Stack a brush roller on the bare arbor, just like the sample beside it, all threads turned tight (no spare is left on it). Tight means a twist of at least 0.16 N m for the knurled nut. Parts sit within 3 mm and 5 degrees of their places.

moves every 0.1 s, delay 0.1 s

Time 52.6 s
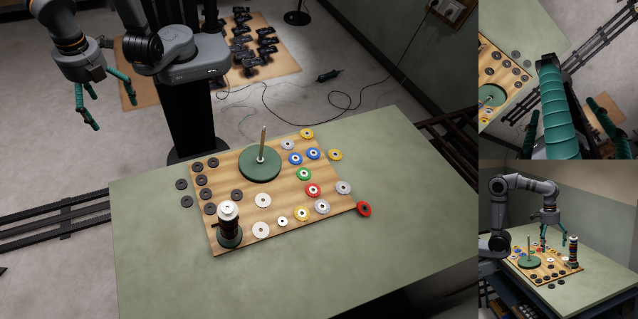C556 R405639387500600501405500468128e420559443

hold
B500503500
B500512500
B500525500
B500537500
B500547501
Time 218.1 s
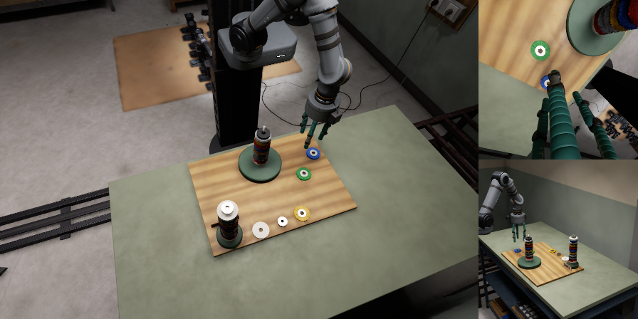C556 R568701407499600501400499493067e543580431

R519532504
R513522503
R505511501
R501503500
hold
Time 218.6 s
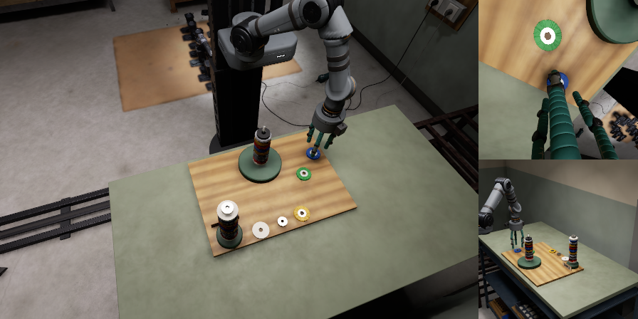C556 R574712408499600500400499494067e551587429

hold
R500511500
R499521499
R499521499
R499515500500500499484
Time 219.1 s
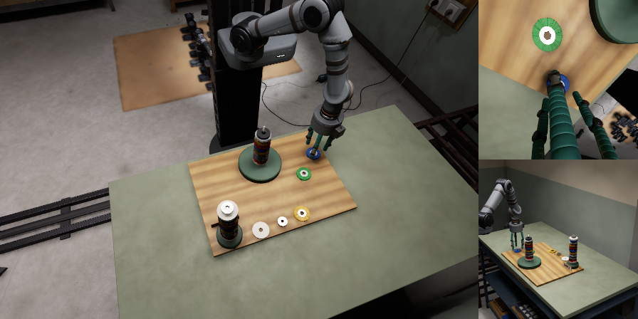C556 R574717408499600500400499493067e553592427

R499508500
R499503500
R500501500
hold
hold
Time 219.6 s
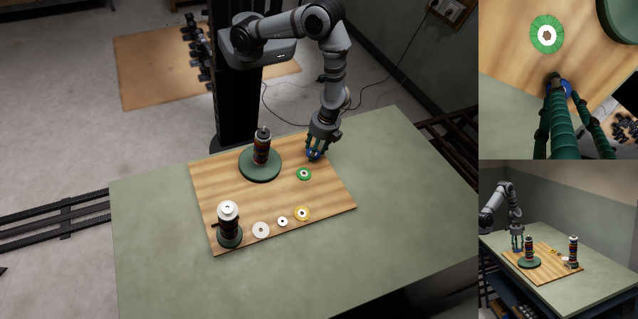C556 R574720408500600500400500493057e554594426

R500501500500500500493
R500501500500500500504
hold
hold
R500489500
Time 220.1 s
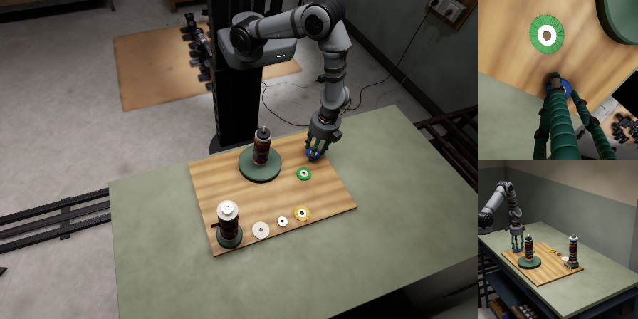C556 R574720408500600500400500493057e554594426

R500475500500499500500
R496461500500498500500
R490453498501497500500
R480452495501496501500
R470455493501495501500
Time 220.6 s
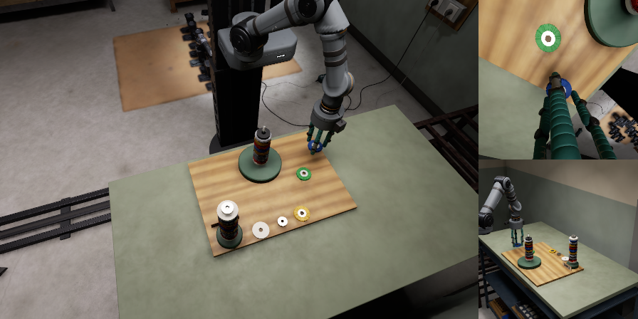C556 R570700407501600500401501489057e543579432

R464458492500493501500
R462459491500493501500
R461460490501493501500
R461462490501492501500
R460462490500492501500
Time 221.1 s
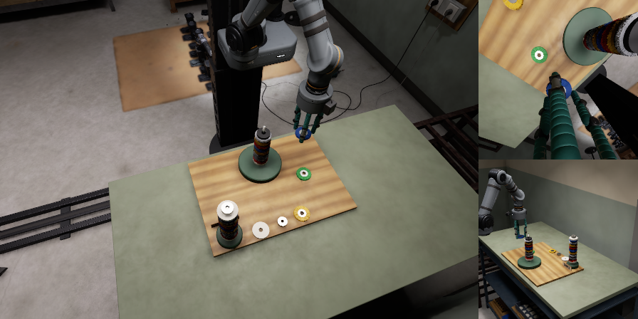C556 R551679403501600500403501477057e521567440

R460462490500493501500
R459463490501493501500
R457466489501494501500
R457475488500495501500
R459486489500496501500
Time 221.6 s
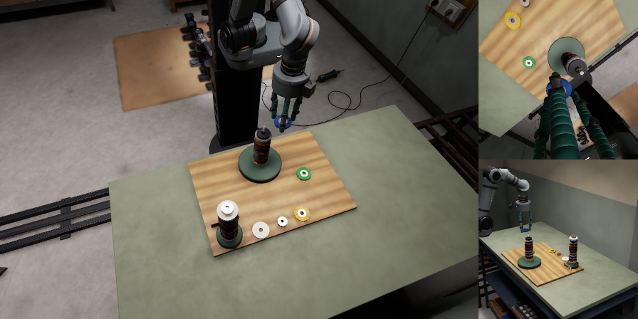C556 R529660397501600500406501465057e505563448

R472502492
R486514496
R496513498500499501500
hold
hold
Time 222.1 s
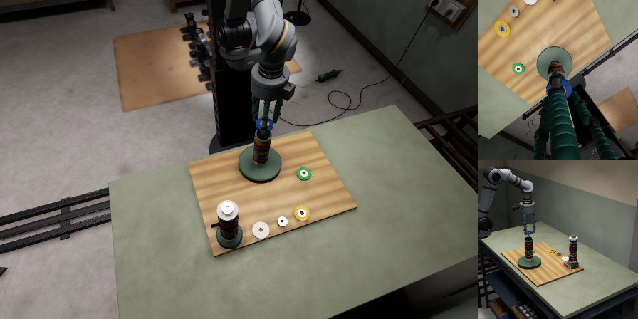C556 R519662395500600500408500461057e502563446

hold
hold
R500501500500501500500
R500502500500502500500
R500504500
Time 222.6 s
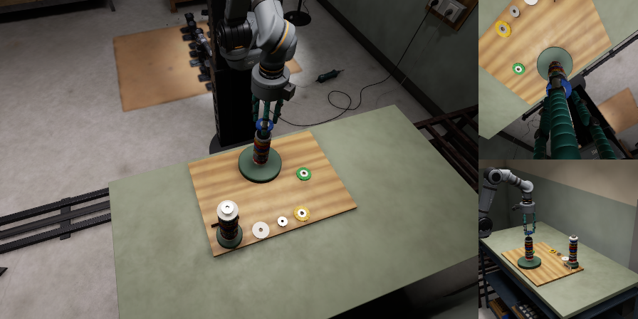C556 R519662395500600500407500462056e502563446

R500505500
R500506500
R500506500
R500505500
R500505500
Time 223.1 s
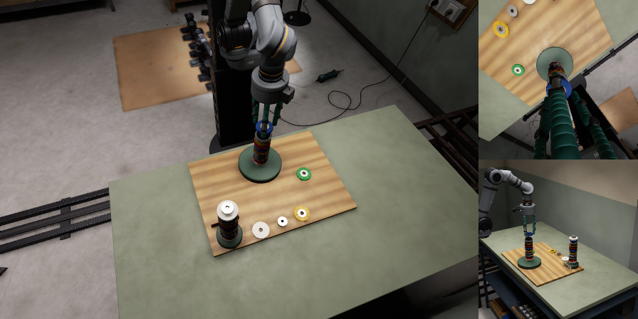C556 R519665395500600500407500463057e502564444

R500506500
R500506501
R500505500
R500505500
R500504500
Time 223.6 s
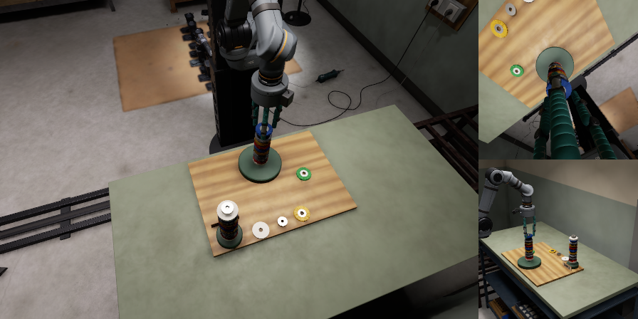C556 R519668395500600500407500463057e503565443

hold
hold
R500503500
R500506500500501500510
R500505500
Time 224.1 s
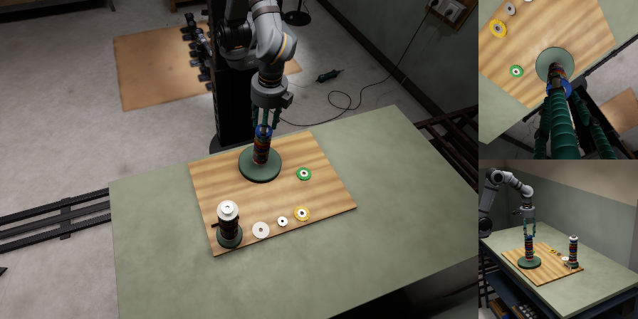C556 R519670395500600500407500464059e503565443

hold
hold
hold
hold
R500487498500501499500
R500475493500504499500
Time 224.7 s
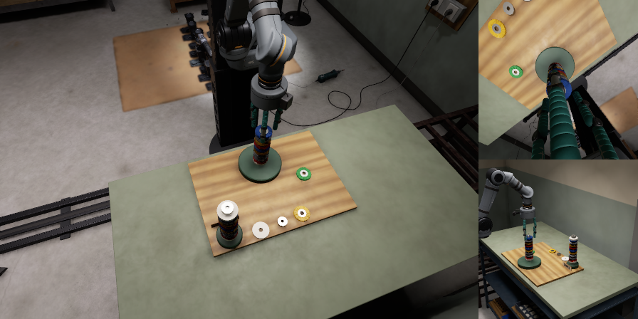C556 R519670395500600500407500464067e503565443

R500475479501509498500
R501483464501514497513
R501496457501517496500
R501506458501518496500
R501511462500518496500
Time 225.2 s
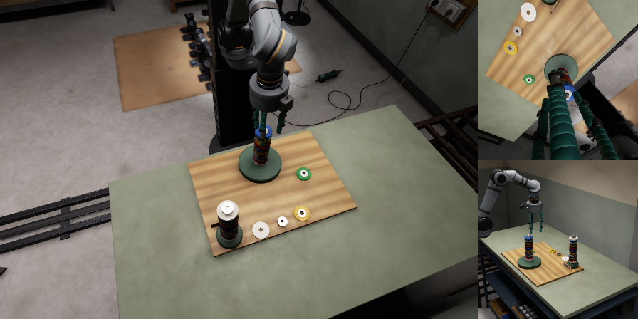C556 R519661379506600501401506486074e504570432

R501514464499518496500
R501517467499518496500
R501518469499518496500
R501519470498518495500
R501520471497518495500
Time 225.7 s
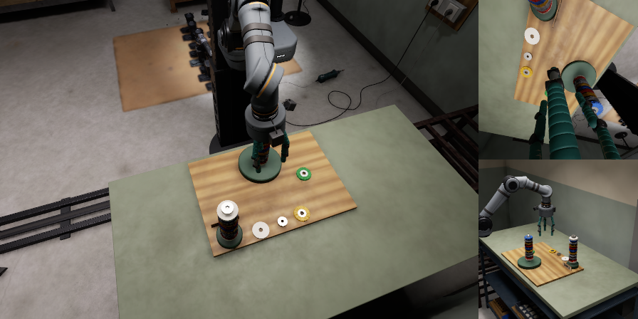C556 R519669361513599499403513519080e504580418

R501522472498518496500
R501523473498518496500
R500524474497518496500e495517487
R499525474496518496500
R499527474496518497500
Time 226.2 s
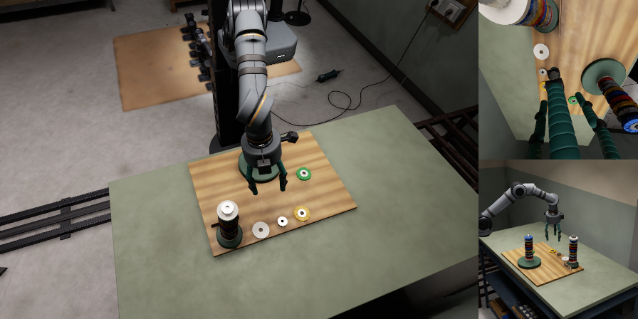C556 R520682347518598490416521550080e502590409

R500529473497518497500
R501532472497518497500
R499534471496518497500
R498536472496517497500
R498536474496515498500
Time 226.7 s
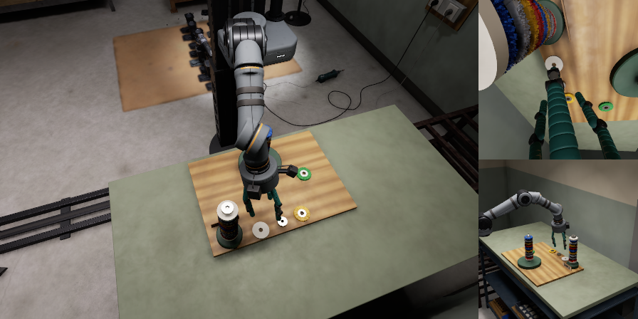C556 R519698333518596480438528573080e504604400

R499530479497509499500
R500521486498504499500
R499511493
hold
R500500499
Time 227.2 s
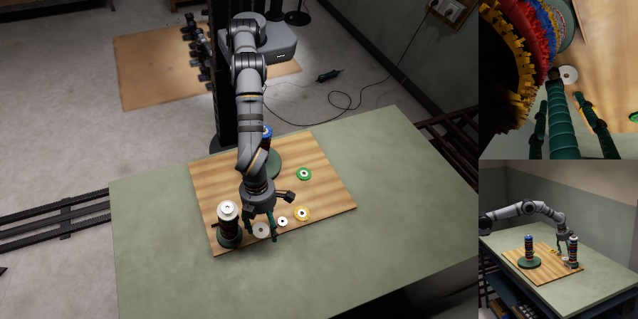C556 R519710325518595475447531579080e504614397

hold
R500502500
R501511500
R501521500
R501521500
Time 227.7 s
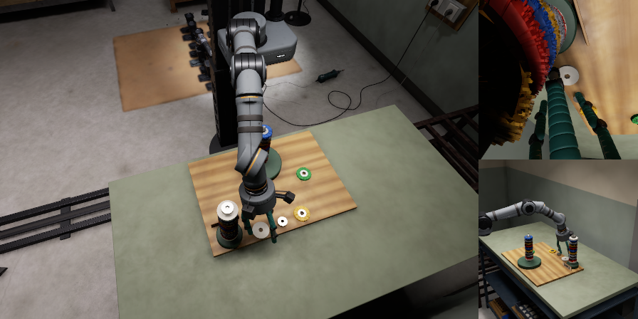C556 R519713325518595475447531579080e505617396

R500515500499500501484
R500508500
R501504501500500500500
hold
hold
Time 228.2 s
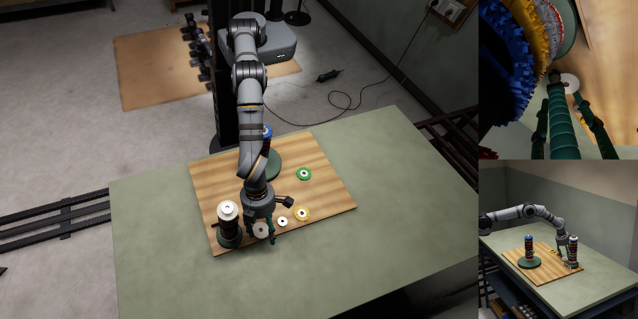C556 R519719325517595474447531579068e505619396

R500489500
R500476501
R500462508500498500506
R501455517500495500500
R501453525500492500500
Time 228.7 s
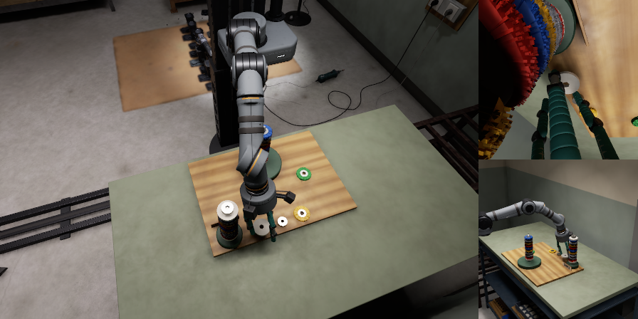C556 R519707327517595474445531577068e504606400

R502455531501490500500
R503458536502488500500
R502460539502487500500e489464529
R502462541501487500500
R502464543501486499500
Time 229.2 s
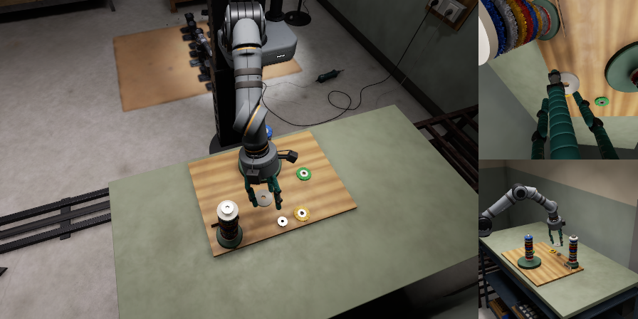C556 R521684345522595477430531565068e500583415

R503465543502485499500
R503466543502486500500
R502467544501486500500
R502468545501487500500
R502469547502488500500
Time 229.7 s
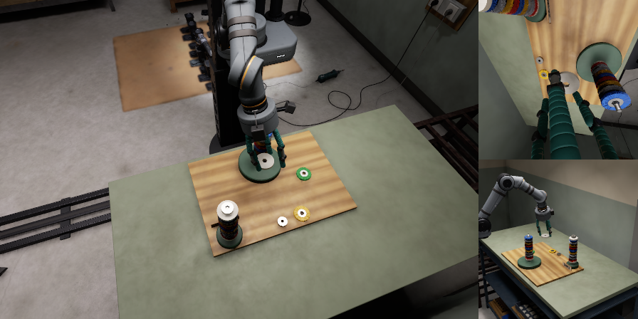C556 R522663371528595484415532543068e495568436

R502472547502489500500
R503483545502490500500
R502495542501492500500
R501508528501495500500
R500515513
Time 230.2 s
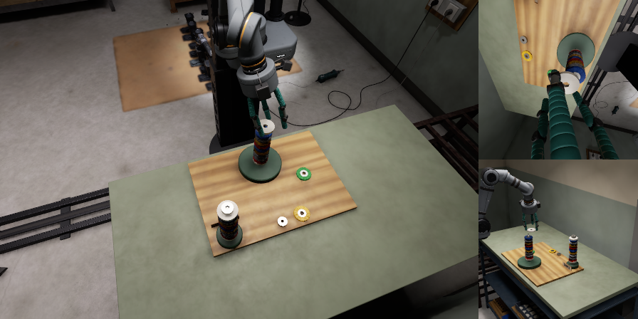C556 R523656392529595488410532530068e492561454

R500512503
hold
hold
hold
hold
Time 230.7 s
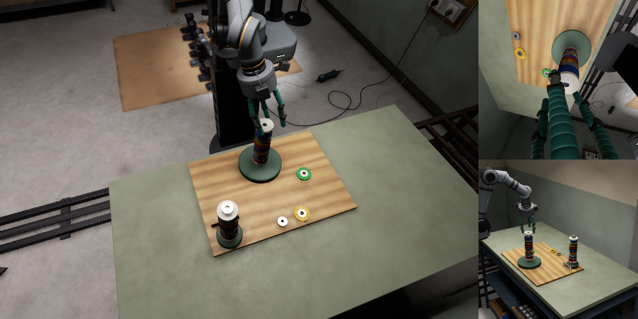C556 R523660394530595490410531529068e492562452

hold
hold
hold
R500500500
R499501500
R499503500
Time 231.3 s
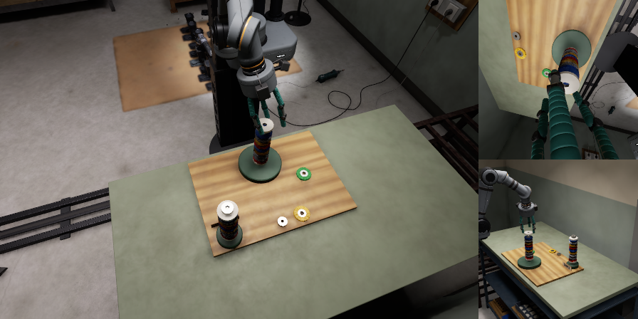C556 R523660393530595490410531529068e492562452

R500505501
R500505501
R500505500
R500505500
R500506500
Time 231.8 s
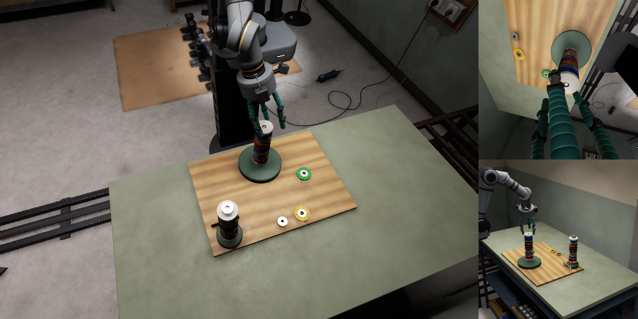C556 R523664394530595490410531529068e493562451

R500505500
R500505500
R499505500
R499505500
hold
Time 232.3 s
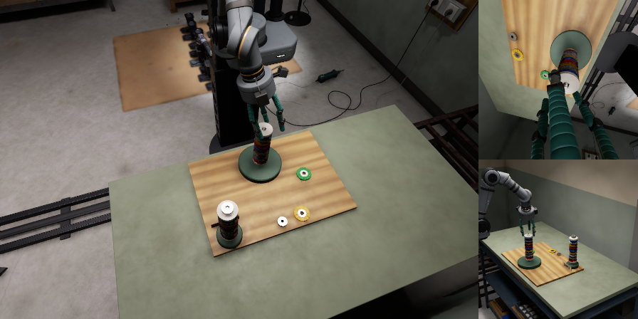C556 R523666394530595490410531530068e493563449

R500500500500500500500
hold
hold
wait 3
R500500499500500500510
hold
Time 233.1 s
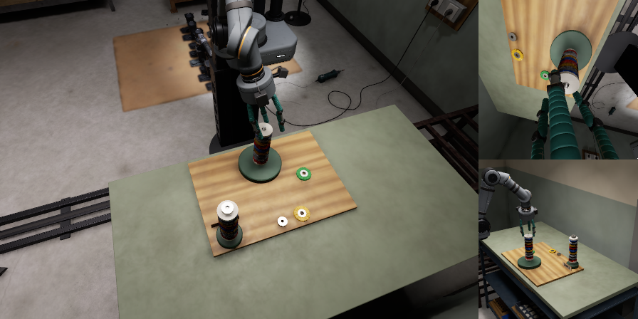C556 R523666394530595490410531530068e493563449

hold
hold
hold
hold
R501489497500500501500
R502478492
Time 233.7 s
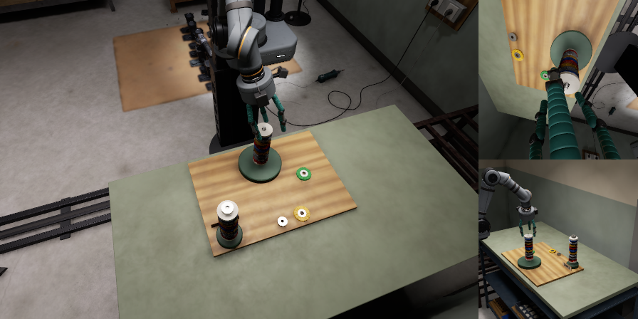C556 R523664393529595490410531530078e493562450

R506475478501502501500
R510480464501503500474
R513491454501504501500
R514502452500505501500
R513513454500506501500
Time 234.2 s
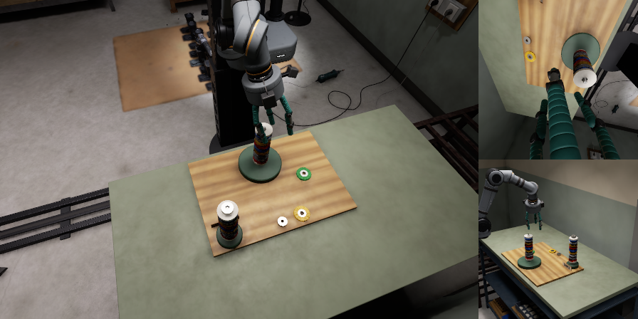C556 R527656377528596490411529534068e499567437

R511521457500506501500
R510529459499506501500
R509535462499506501500
R509539467499507501500
R508541470499507502500
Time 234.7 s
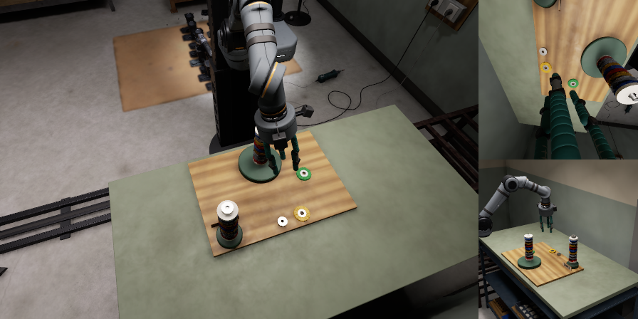C556 R533673353524596489415526546052e507581417

R507543472499506502500
R506544473499506501500
R506545475499506501500
R505545477499505501500
R505543479499504501500
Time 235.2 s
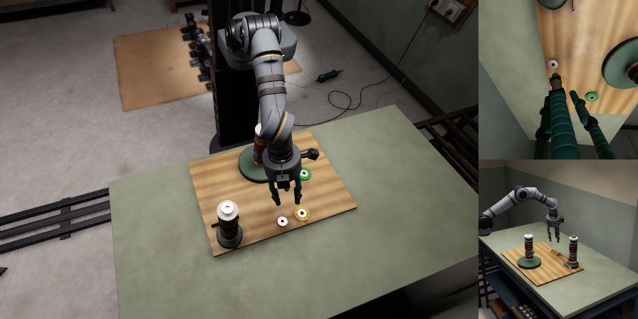C556 R536696340520597488420524555052e513600402

R505539482499503500500
R504530486
R502520490499501500500
R501510495
R501504498
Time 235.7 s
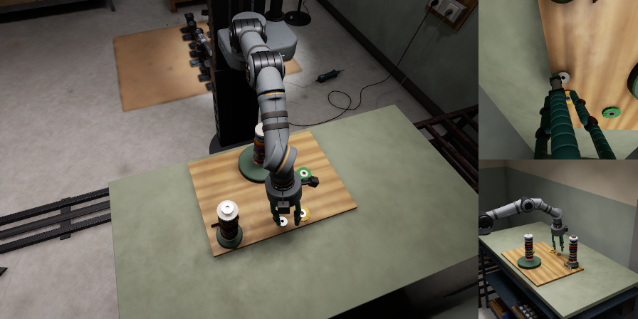C556 R538710334519597487421523557052e516615397

hold
hold
R500510500499500500500
R500521500
R500522500
